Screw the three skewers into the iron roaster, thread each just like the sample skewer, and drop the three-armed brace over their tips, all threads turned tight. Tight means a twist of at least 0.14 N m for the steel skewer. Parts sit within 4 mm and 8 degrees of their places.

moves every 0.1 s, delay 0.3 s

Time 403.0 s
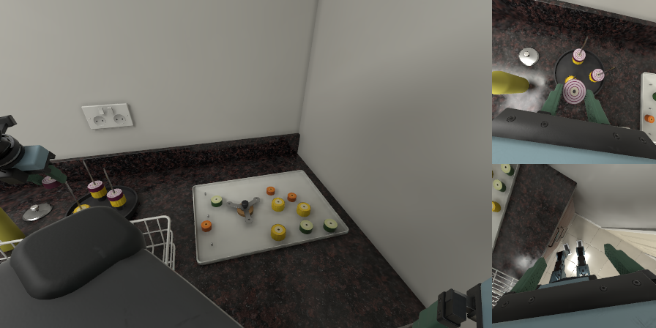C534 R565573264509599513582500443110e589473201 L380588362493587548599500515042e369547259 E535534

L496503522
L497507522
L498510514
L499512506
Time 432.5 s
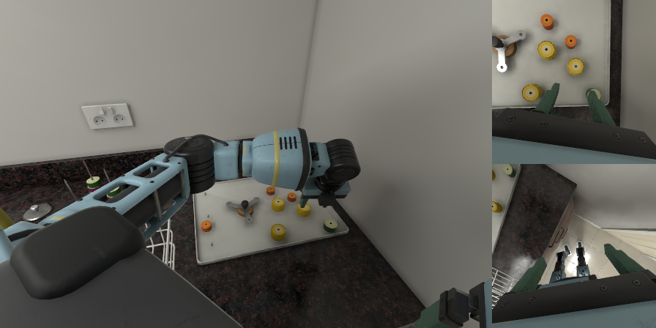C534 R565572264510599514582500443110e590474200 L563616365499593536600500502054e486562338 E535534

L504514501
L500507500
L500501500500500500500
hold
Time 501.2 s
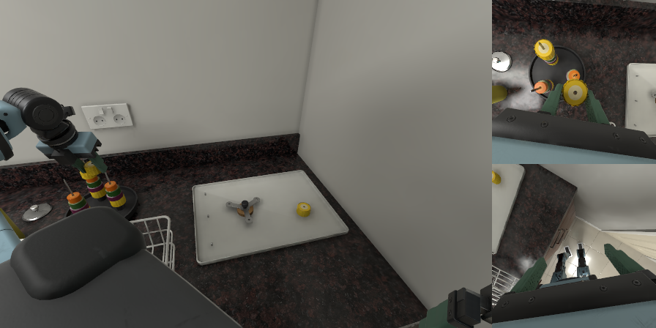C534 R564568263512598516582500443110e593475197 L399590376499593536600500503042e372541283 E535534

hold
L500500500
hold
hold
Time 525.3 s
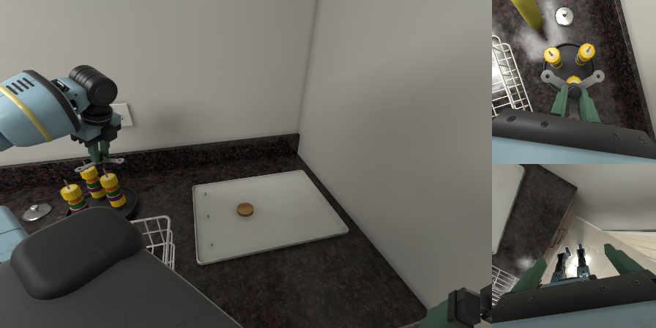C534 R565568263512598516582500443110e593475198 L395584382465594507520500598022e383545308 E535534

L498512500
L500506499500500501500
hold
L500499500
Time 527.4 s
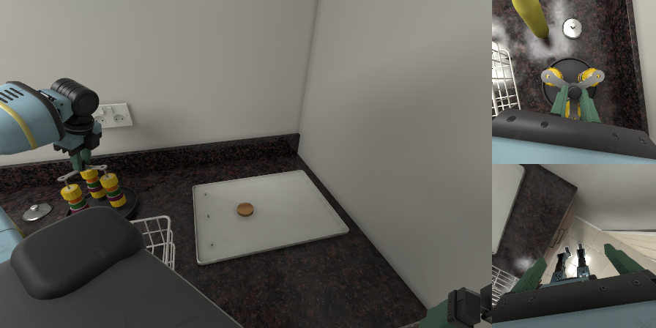C534 R565569263512598516582500443110e593475198 L385592382464593505515500599022e382546305 E535534

L500516500
L500515500
L500509500
hold
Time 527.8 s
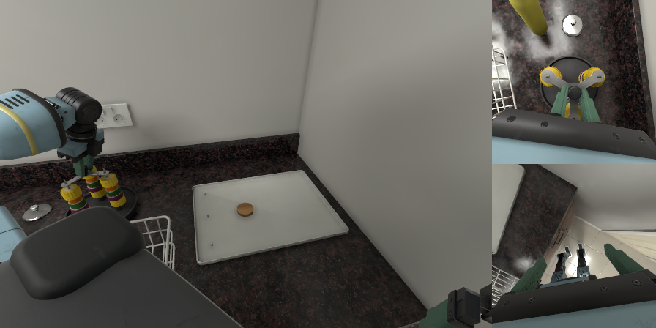C534 R565569263512598516582500443110e593475198 L385599382464593505515500599022e381546305 E535534

hold
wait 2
R499495499501500499500 L500500500
hold
hold
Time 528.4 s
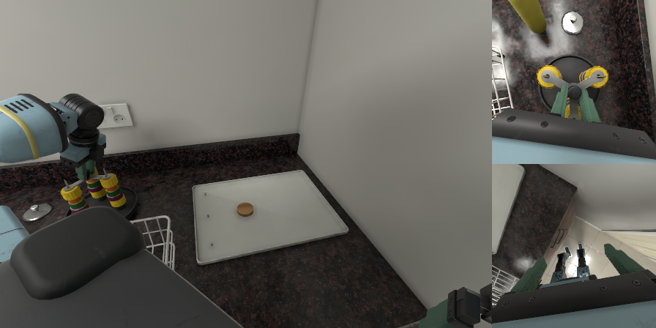C534 R565569263512598516582500443110e593475198 L385600383464593505515500599022e381546306 E535534

hold
L500500500500500500528
hold
hold
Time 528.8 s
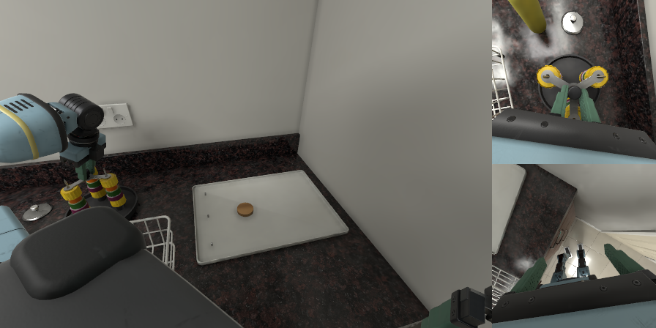C534 R564567262512598517582500443110e593475197 L385600383464593505515500599022e382546305 E535534

hold
hold
hold
L500494500
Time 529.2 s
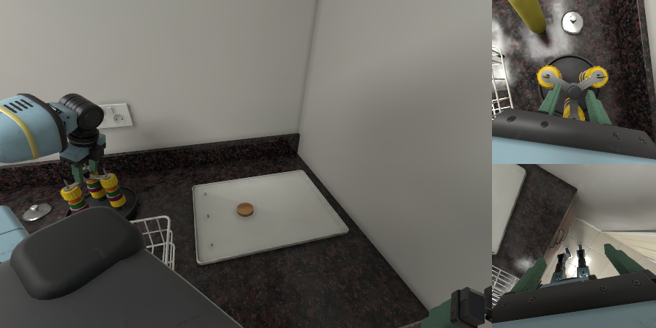C534 R564567262512598517582500443110e593475196 L385600382464593505515500599050e381546305 E535534

L500483500
L501473499
L502463496
L505458491
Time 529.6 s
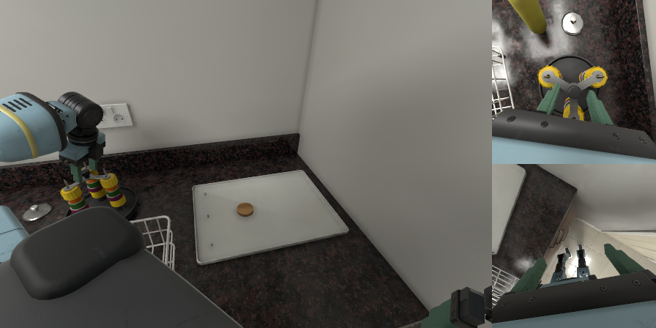C534 R564567262512598517582500443110e593475196 L385595382464593505515500599050e381546305 E535534

L509460482
L513466475
L514472473
L514478476
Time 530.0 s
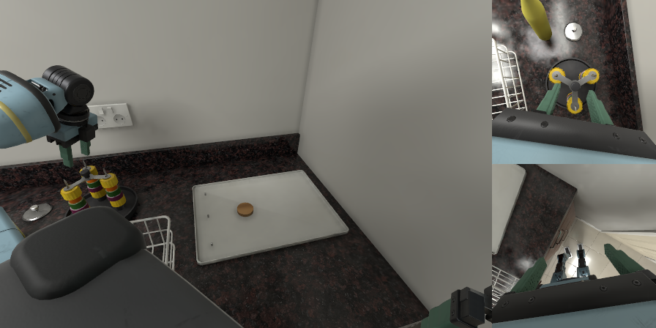C534 R564567262512598517582500443110e593475196 L387579378465593506515500599050e381544304 E535534

L510485483e496493492
L506492490e498490494
L502497496
L501499499
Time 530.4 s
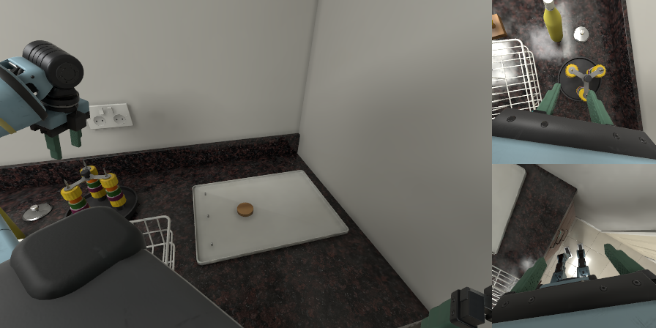C534 R564567263512598517582500443110e593475197 L393569368464593506515500599050e378542300 E535534

hold
hold
hold
hold
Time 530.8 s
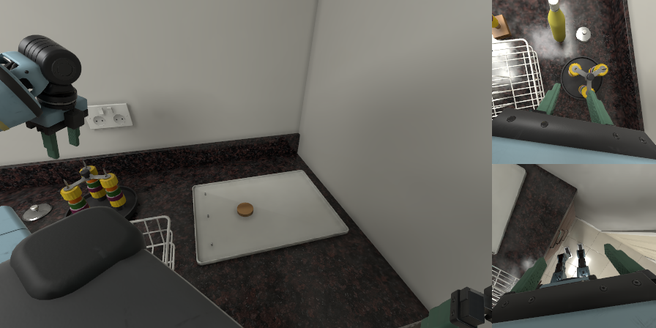C534 R564567262512598517582500443110e593475197 L393568367465593505515500599050e378541299 E535534

hold
L500502501
hold
hold
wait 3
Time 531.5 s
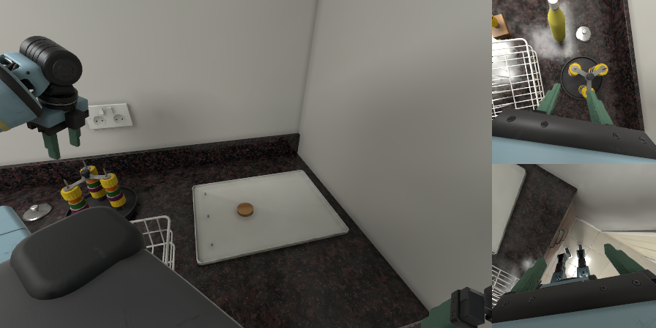C534 R564567262512598517582500443110e593475196 L393569367465593505515500599050e378541299 E535534

hold
hold
hold
hold
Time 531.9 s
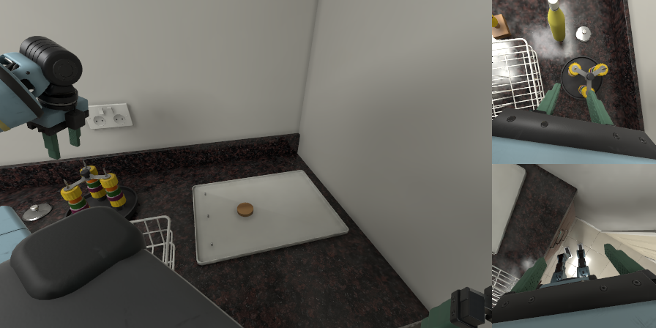C534 R564567262512598517582500443110e593475197 L393569367465593505515500599050e378541299 E535534

hold
hold
hold
hold
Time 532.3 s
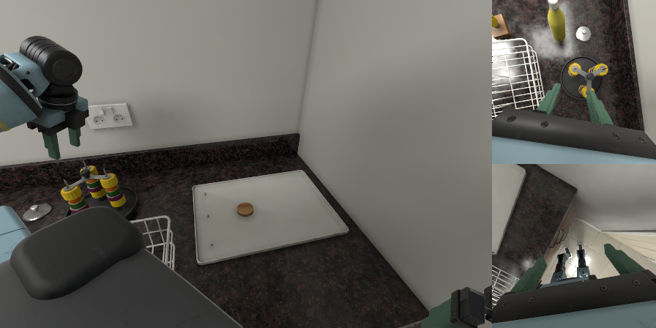C534 R564567262512598517582500443110e593475197 L393569367465593505515500599050e378541299 E535534

done
